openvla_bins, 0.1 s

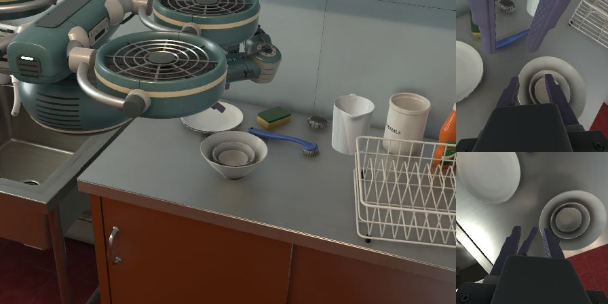R -18 -198 1770, -9 81 59, 59 51 -62, 35. L -32 -127 1767, 69 52 50, 44 24 -87, 40. Camera 1031, 3 -84 -54

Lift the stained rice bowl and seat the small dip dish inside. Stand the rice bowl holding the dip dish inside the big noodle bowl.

done
